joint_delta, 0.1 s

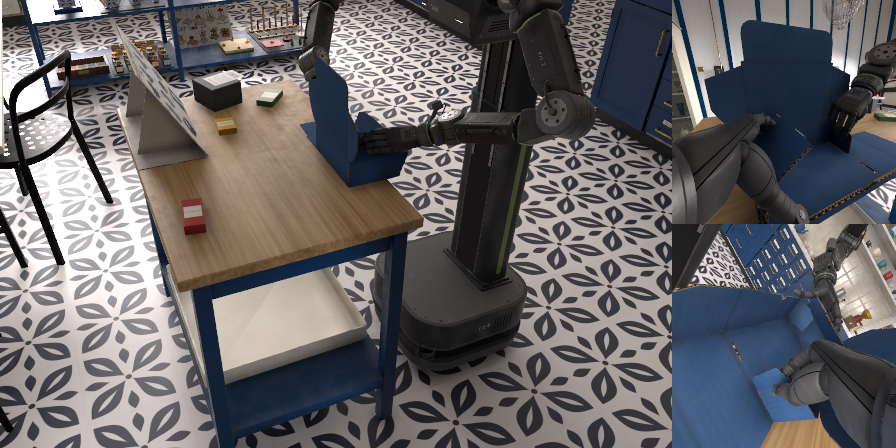R joints 57 51 -98 101 103 -32 -81, 395 -117 826, 19 12 -97, -27 96 7, 0, tips 14 37 104, 18 47 106, 5 44 104, -11 39 102, -24 41 92. L joints 11 57 -74 123 128 29 -45, 325 69 863, 15 -69 -70, -96 7 -27, 81, tips 12 31 88, 19 -110 90, 3 -113 89, -11 -111 87, -26 -106 69. Torso joints 801. Base. Camera 1032 1337 1651, -33 -74 -59, -91 41 0

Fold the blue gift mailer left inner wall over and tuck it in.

R495495501490507498491501t499534478i498474486m499493496r502497498l500501500 L573479446493602549429500i500500500m501504502r500500501l499500500 B500500500
